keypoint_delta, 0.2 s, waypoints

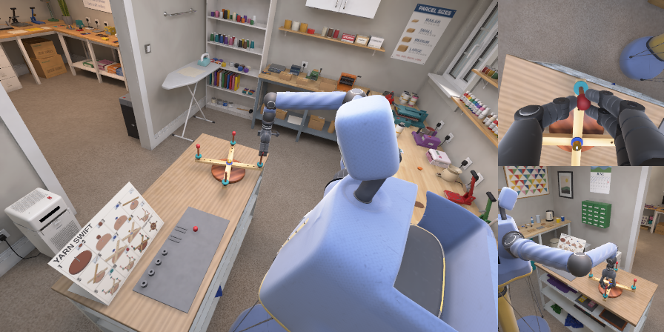R 205 882 1181, 2 100 -4, -5 -4 -100, 11, tips 0 -17 175, 15 16 177, -15 18 177. Base. Camera 1093, 8 65 76, 99 -13 0

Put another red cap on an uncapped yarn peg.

R500502500499500489500501511t500519491i500482492m500479491
